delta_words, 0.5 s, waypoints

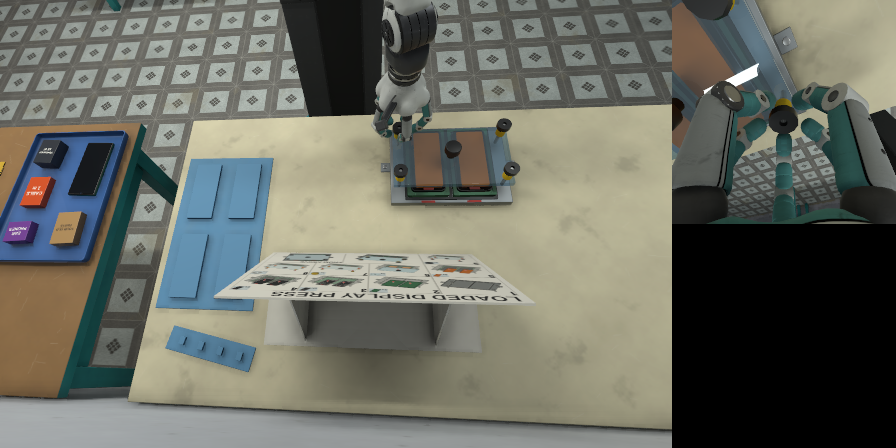R 77 657 510, 0 100 0, -15 0 99, 38, tips 0 -27 146, 25 -8 146, 16 22 146, -16 22 147, -26 -9 146. Base. Camera 739, -9 92 39, 100 10 0

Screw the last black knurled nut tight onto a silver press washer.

R right 1 down 1 tipaway 0 close 10t500507500i494502500m496495500r504495500l506502500 B500500500
